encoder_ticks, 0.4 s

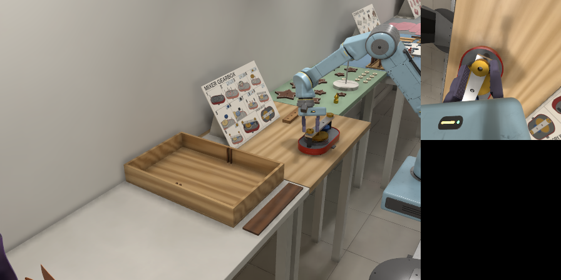R joints -21 33 -16 100 10 74 24, 524 149 959, -21 30 -93, 82 57 0, 40. Torso joints 489. Base. Camera -121 1568 1702, 56 -70 -46, -79 -61 -4
1806,2418,1870,3186,2163,2894,2320,40,489,0,0,2048

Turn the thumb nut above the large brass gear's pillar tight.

1812,2432,1952,3138,1967,2954,2062,40,489,0,0,2048
